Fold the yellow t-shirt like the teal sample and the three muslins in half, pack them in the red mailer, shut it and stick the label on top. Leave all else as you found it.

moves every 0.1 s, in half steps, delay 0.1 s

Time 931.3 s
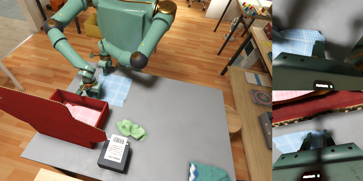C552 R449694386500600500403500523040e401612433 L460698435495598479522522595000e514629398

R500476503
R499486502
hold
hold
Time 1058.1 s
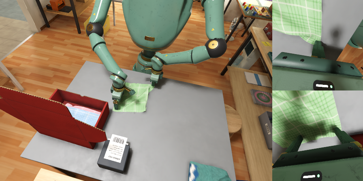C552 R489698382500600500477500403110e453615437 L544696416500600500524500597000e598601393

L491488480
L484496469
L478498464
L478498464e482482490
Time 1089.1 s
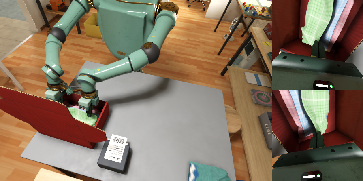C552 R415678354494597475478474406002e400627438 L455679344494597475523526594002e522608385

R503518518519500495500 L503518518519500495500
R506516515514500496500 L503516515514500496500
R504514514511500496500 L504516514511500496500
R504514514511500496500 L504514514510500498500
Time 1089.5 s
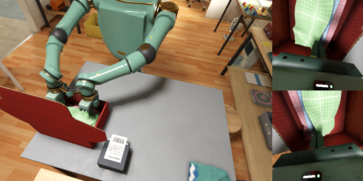C552 R416682357497599486478486404002e403627436 L456682348497599486523514596002e520611387

R502510510508500499500 L502510510508500499500
R502504504
hold
hold
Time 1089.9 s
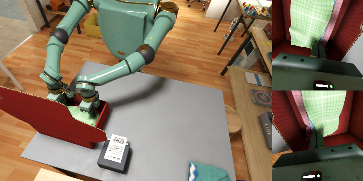C552 R416683358498599490478490403002e404627435 L456683349497599490523510597002e519612388

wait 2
R500502503500500500510 L502502504500500500510
R502502507501500498514 L502502507501500498514
R502502510503500500500 L501500508503500500500
R501502508503500500508 L500500510503500500508
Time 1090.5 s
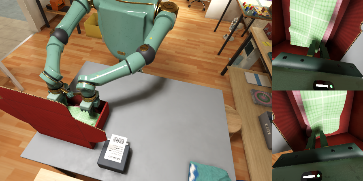C552 R417683359498600490478490403016e403627436 L456683350498600491523509597016e519611387

R501502508504500498500 L502502510503500500500
R502502510 L502502510504500498500
R504500511503500500500 L504500511
R503498513 L503498513503500500500
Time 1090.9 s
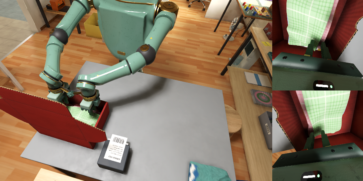C552 R417683361499600493477493403024e402627436 L456683352499600493523507597024e520611387

R504498514503500500500 L504498514
R504496514 L504496514
R502480510500500500500 L502480510
R501464506497500500500 L501464506497500500500e510464490
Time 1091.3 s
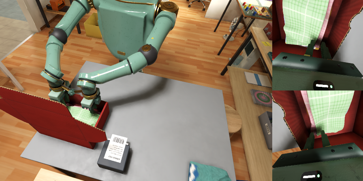C552 R417681364499600494477494403024e400628438 L457682354499600494523506597024e523610386

R502454504496500502500 L502454504
R501454506496500502500 L502454507496500502500
R501454506493500502500 L502454507493500502500
R501452506490500502500 L502452507490500502500
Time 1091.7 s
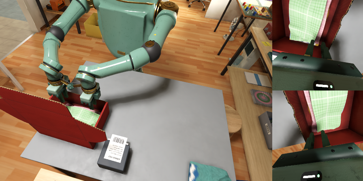C552 R418671365498600491478490403024e396624439 L457672355497600491523510597024e526602384

R502452507490500502500 L501452508490500502500
R501452508490500502500 L502452510490500502500
R504452508489500501500 L504452508490500502500
R502456507490500502500 L502456507492500501500
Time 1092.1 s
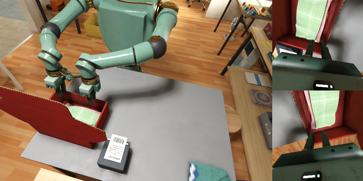C552 R418661366496598483478482404024e391621441 L458661357495598483523518596024e530595382

R501472506 L501472506494500501500
L500492503
hold
hold
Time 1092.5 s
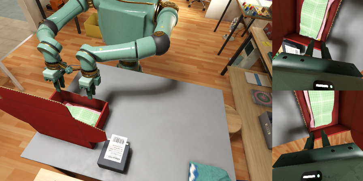C552 R418655367495598480478479405024e389619442 L458656358495598480523521595024e531593382

hold
hold
hold
R502514510504500498500 L502514510504500498500
R505526519510500498500 L505526519510500498500
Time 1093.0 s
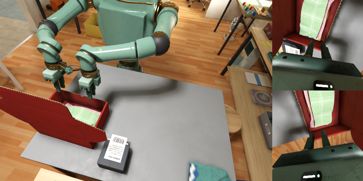C552 R418656367495598480478479405024e389619442 L458656358495598480523521595024e531593382

R507532524513500497500 L505532525513500497500
R507532524513500497503 L507532524513500497503
R507532524511500496500 L507530524513500497500
R505530522511500496500 L505530522511500496500
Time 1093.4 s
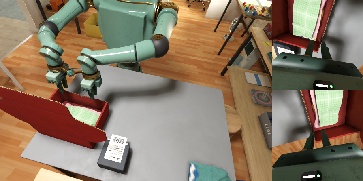C552 R419662372497599489478489403027e389622443 L459662363497599489523511597027e531597382

R503532515508500499500 L503532515507500498500
R501534506506500499500 L502534507506500499500
R502536501 L502536501
R502536501503500500500 L500536500503500500500
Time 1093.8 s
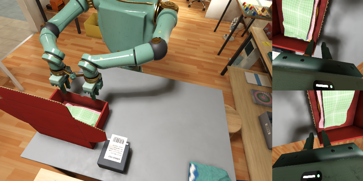C552 R420669375499600494477494403027e390625443 L460669365499600495523506597027e530601382

R500536503503500500500 L500536503503500500500
R500532503 L500532503503500500500
R502520510501500498500 L502520510
R504508517 L504508517e505488497
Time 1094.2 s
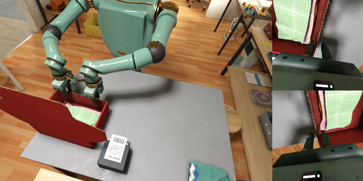C552 R420676375499600496477496403027e392628444 L460676366499600497523503597027e529605383

R503502521 L505502522
R505500522 L504500524
R507502532 L507500532
R510502542 L511502543
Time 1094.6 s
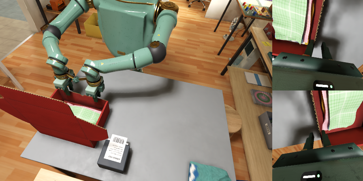C552 R421676380500600496477496403027e388628447 L461676370499600496523504597027e531603382

R512502549 L513502547
R512502549503500500500 L512502549503500500500
R510502547 L510502547
R512502546 L510502547
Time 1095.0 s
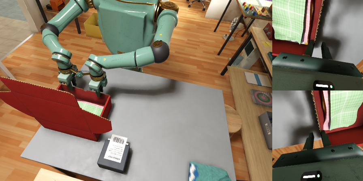C552 R424676390500600497477497403027e383629453 L463676380499600497523503597027e533602381

R513502547 L512502549
R512502549 L512502549
R510502547503500500500 L512502549501500498500
R510502547 L512502549
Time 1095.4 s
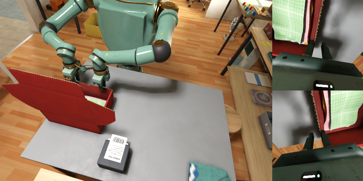C552 R426676400500600497477497403027e379629458 L466676390499600497523503597027e534601381

R510502547 L512502549503500500500
R513502547e488500518 L512502549
R513502547 L512502549503500500500
R510504547503500500500 L510502547
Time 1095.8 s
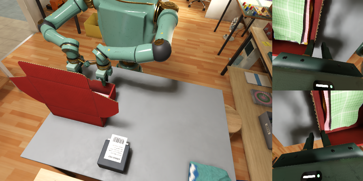C552 R429676410500600498477498403027e376629462 L468676401499600498523502597027e534600381

R510504547 L510502547
R512502549 L512502549501502498500
R513502547501500498500 L512502549
R511502543 L510502544503500500500
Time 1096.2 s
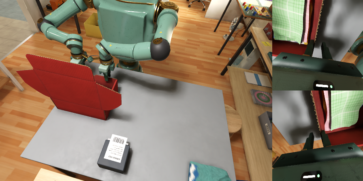C552 R431676420500600499477499403027e374628466 L470676411500600499524501597027e532599382

R506502528503500500500 L506502528
L504502511
hold
hold
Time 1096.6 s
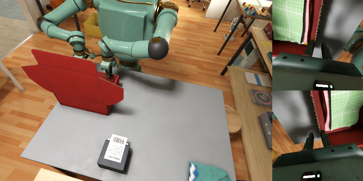C552 R432676425500600500477500403027e373628467 L472676416500600500523500597027e531599382

R502502501 L500502500
hold
hold
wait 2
R498492493 L498490493
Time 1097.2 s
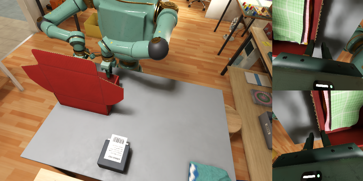C552 R432676425500600500477500403027e373628467 L472676415500600500523500597027e531599382

R497478487 L497478487
R497468487 L499468489
R499464494 L499464494
R501462498 L498462499
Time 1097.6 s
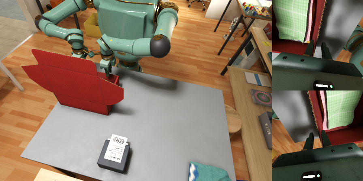C552 R432669423500600500477500403027e372623464 L471669413500600500523500597027e532594382

R500466500 L500466500
R500480500 L502480501
hold
R500502500 L500502500
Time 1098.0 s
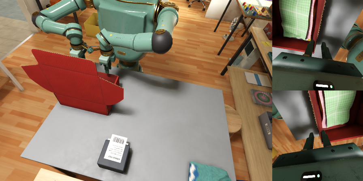C552 R431664423500600500477500403027e372619463 L471664413500600500523500597027e533590382

L500502500
hold
R500494500e498482499 L502494501e499480504
R502482501e497458500 L502482501e498462509
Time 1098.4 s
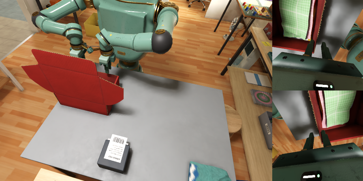C552 R431664423500600500477500403027e372619463 L471664413500600500523500597027e533589382

R502470501e497436503 L500470503e500448513
R500460503e498424506 L500460503e501440514
R500452503e499420504 L500452500e503434515
R500446500498500499500e499420504 L500448500e504432514
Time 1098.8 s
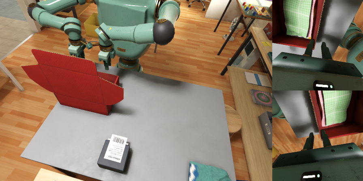C552 R431655423500600500477500403027e372604464 L471655413500600500523500597027e533577385

R500452500e501430506 L500454500498500499500e504440514
R500460500e503438505 L502460501e503448513
R502462501e505442504 L502462501e504448511
R502460501e503442503 L500460500e505448509
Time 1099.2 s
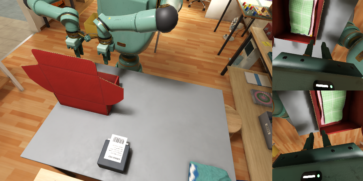C552 R431644423500600499477499403027e372591465 L471645413500600499523501597027e533566387

R500466500e503450503 L500466500e505456509
R500470500e503454503 L499470502e504458508
R500470500e503454503 L500470500e504458508
R500470500e503452503 L502468501e505458507
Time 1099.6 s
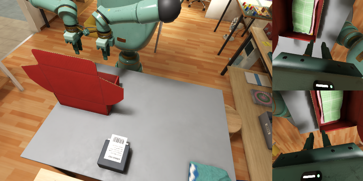C552 R431637423500600499477499403027e373582466 L471637413500600499523501597027e534558389

R500470500e503454503 L502470501e505460507
R502472501e503456503 L500472500e505462507
R500472503e503456503 L500472500e505460507
R499470502e503456503 L500472500e503460505
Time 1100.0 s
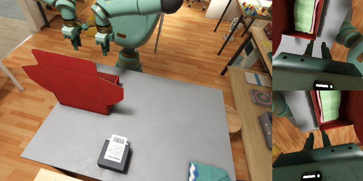C552 R431630423500600499477499403027e373573467 L471630413500600499523501597027e534551390

R500470500e503454503 L500470500e503460505
R502470501e504450501 L500470503e503458505
R502476501e504454501 L502476501502500501500e503462505
R500486500e503464500 L500486500e502474504
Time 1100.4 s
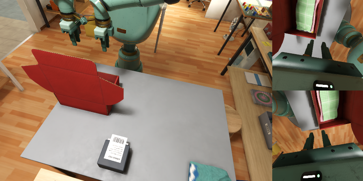C552 R431624423500600499477499403027e374564467 L471624413500600500523500597027e535544391

hold
R500502500502500501500e501490498 Le500494500
hold
R502500501500500500500
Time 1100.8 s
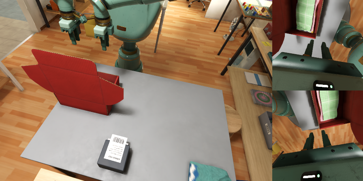C552 R431623422500600500477500403027e375562467 L471623413500600500523500597027e535543392

hold
R487498494 L509500489
R461496478 L526496465
R443494466 L540492445
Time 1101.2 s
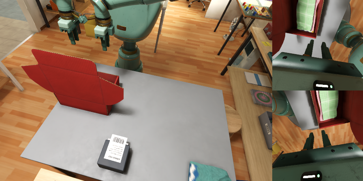C552 R428622421500600500477500403027e374562469 L473623410500600500523500597027e538543391

R435492462 L545492439
R432492463 L544492440
R434492464 L542492439498500499500
R434492464500500500503 L542492439498500499503
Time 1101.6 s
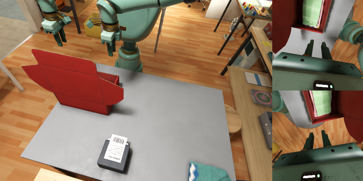C552 R413621412501600500477500403027e372562472 L483621396500600500523500597027e551543389

R435492462 L544492440
R437492464 L544492440
R437492464 L545492439
R443494456 L533492434
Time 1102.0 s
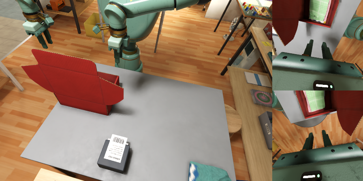C552 R399618404501600500477500403030e372561471 L492619383500600500523500597030e561544389

R460498439 L510496428498498499500
R473502423499498502500 L491502423
R478502417 L485502418500498500500
R479502418499498502500 L486502419500498500500
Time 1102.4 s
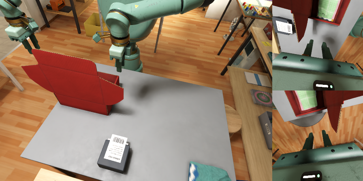C552 R392618389501600500478500402030e379562460 L492618366500600501522499597030e559546389

R478502420 L487500422
R484502435 L488502436
R493502468499500502500 L493502468
hold
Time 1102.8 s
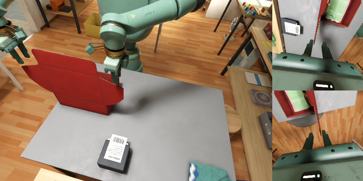C552 R388618376501600501479501402030e391562448 L490618353500600501522499598030e551550388

hold
hold
R501502498
hold
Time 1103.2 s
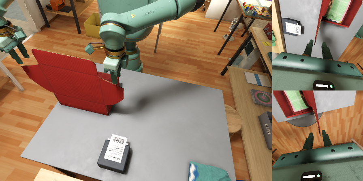C552 R388618376500600500479500402030e391562448 L490618354500600500522500598030e552549388

L500502500
hold
R500510500500500500497 L499510502500500500497
R498528499 L498528499
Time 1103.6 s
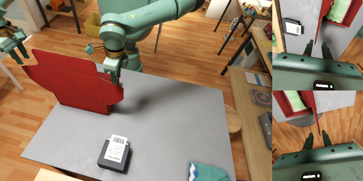C552 R388619376500600500479500402027e391563448 L490619353500600500522500598027e551550388

R500542497 L498540496500500500497
R500546497 L498544496
R500544497500500500495 L500546497
R498544499 L501546498
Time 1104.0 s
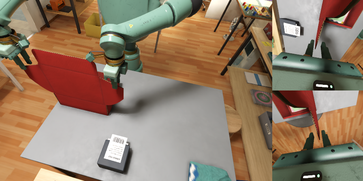C552 R388628375501600500479500402022e394567447 L490628353501600500522500598024e549556388

R498536499 L500536497
R500520500
R500506500 L499504502499500502497
hold
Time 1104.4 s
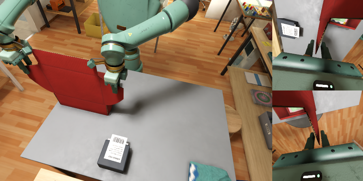C552 R387632375501600500479500402022e395569446 L490632352500600500522500598021e549558389

L502502501
hold
hold
hold
R500500500500500500496 L502502501500500500496
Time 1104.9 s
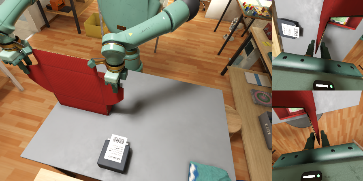C552 R388632375500600500479500402022e395569446 L490632352500600500522500598021e549558389

hold
R500502500 L502502501500500500496
R500502500500500500496
L499500502500500500496
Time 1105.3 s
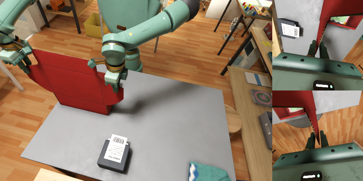C552 R387632375500600500479500402014e396569446 L490632352500600500522500598014e549558389

R500502500500500500496
L500502500500500500497
R500502500499500502497
L502502501500500500497
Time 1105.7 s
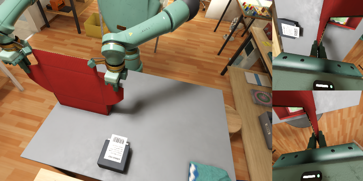C552 R387632374500600500479500402004e396569446 L490632352500600500522500598004e549558389

R500502503500500500497
hold
hold
hold
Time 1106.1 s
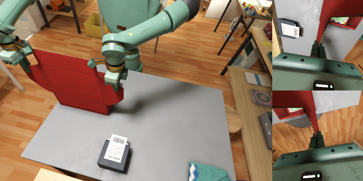C552 R387632375500600500479500402003e395569446 L490632352500600500522500598002e549558389

L499502502500500500506
R500502500500500500506
hold
hold
hold
